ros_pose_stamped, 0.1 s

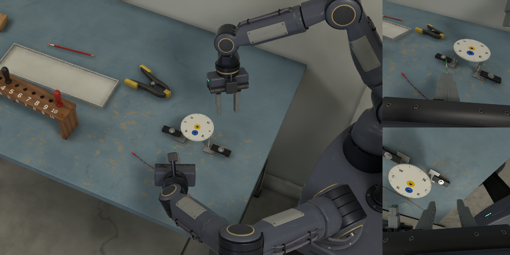R 469 16 159, -25 28 -93, -72 -69 -2, 40. L 536 199 85, 46 -76 -46, -86 -52 0, 0. Camera 60 1019 1584, 27 -51 -82, -86 -51 4
right_pose: {position: {x: 0.4692, y: 0.0162, z: 0.1586}, orientation: {x: -0.904, y: 0.383, z: 0.172, w: 0.084}}
right_gripper: {position: 0.0402}
left_pose: {position: {x: 0.5359, y: 0.1986, z: 0.0849}, orientation: {x: 0.743, y: -0.418, z: 0.454, w: 0.258}}
left_gripper: {position: 0.0000}

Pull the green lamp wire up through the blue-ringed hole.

right_pose: {position: {x: 0.4726, y: 0.0219, z: 0.1489}, orientation: {x: -0.886, y: 0.415, z: 0.184, w: 0.093}}
left_pose: {position: {x: 0.5186, y: 0.1745, z: 0.0621}, orientation: {x: 0.682, y: -0.436, z: 0.494, w: 0.317}}
left_gripper: {position: 0.0004}
